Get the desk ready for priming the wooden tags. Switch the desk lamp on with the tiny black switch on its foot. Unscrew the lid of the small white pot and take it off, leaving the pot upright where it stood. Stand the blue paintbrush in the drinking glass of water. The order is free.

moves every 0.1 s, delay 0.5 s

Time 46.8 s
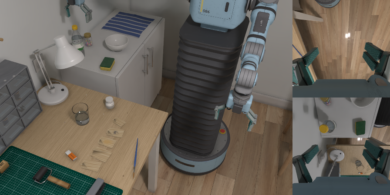C543 R410687612500600500592500461120e470628616 L589712442500600500592500461120e612665497

hold
R499501498499500501500
R496507493495499502500
R491516482489498505500
R485525469482498509500
R480529455474499513500
R477528444468502515500
R475521437463507517500
R474514435460513518500 L501500500
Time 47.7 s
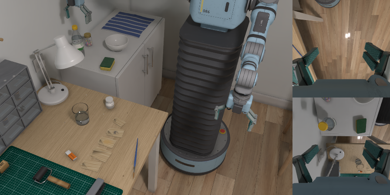C543 R409690609498600495592500462120e470629616 L589712442500600500592500461120e612665497

R474506440459520516500
R476501452461526512500
R480502466465530508500
R487508478470532502500
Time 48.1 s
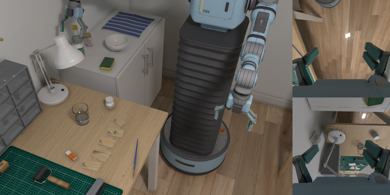C543 R401701589480589459592502460120e471637622 L589712442500600500592500461120e612665497

R494515487475531496500
R500520491480528493500
R505521493485523491500
R508520495490517491500
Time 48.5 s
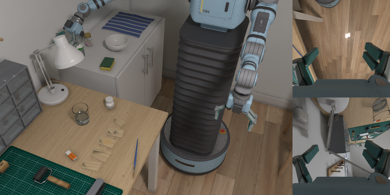C543 R391704566448550431575489435120e474653627 L589712442500600500592500461120e612665497

R507514497494510494500
R505508499497505496500
R502502500
hold
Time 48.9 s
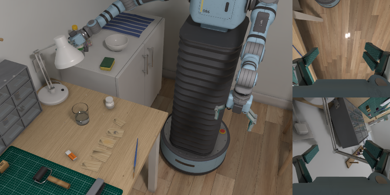C543 R390710561423534446541461417120e479668626 L589712442500600500592500461120e612665497

hold
R500501500 L500501500
R500506500e500507500 L500507500e500507500
R501514500e500514501 L500514500e500515500
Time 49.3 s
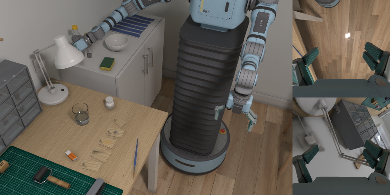C543 R392716560419536454526452416120e481675624 L589712442500600500592500461120e612665497

R501522500e500522500 L500522500e500522500
R500526500e501526498 L500525500e500524500
R499527500e502527497 L500527500e500524501
R500523500e501523499 L500524500e500523500
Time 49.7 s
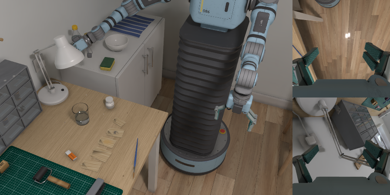C543 R392716560419537454526452416120e481675624 L589712442500600500592500461120e612665497

R500518500e499520501 L500519500e500521500
R500520500e500521500 L501520500e500522500
R500521500e500521500 L501521500e500522500
R500519500e500520501 L500520500e500521500
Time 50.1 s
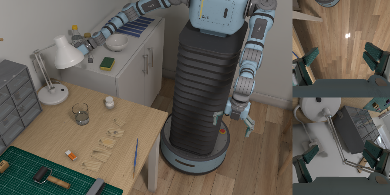C543 R392726560419537454526452416120e482683624 L589722442500600500592500461120e612673497

R500520500e500520501 L500520500e500521500
R500521500e500522500 L500521500e500521500
R500519500e499520501 L500520500e500521500
R500513500e498514503 L500513500e500518499
